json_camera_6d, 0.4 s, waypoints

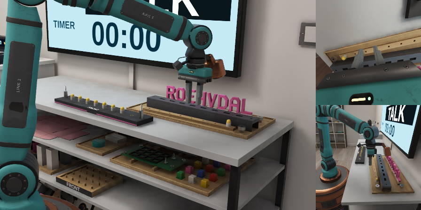R 126 -15 1327, -3 97 26, -79 -18 59, 29. Base. Camera 416, 3 -97 -25
{"arm": {"position": [0.126, -0.015, 1.327], "rotation": [-0.615, 0.184, -0.767, -0.788, -0.182, 0.588], "gripper": 0.029}, "base": [0.000, 0.000, 0.000]}

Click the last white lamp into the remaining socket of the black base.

{"arm": {"position": [0.243, 0.018, 1.293], "rotation": [-0.603, 0.185, -0.776, -0.797, -0.176, 0.577], "gripper": 0.029}, "base": [0.000, 0.000, 0.000]}
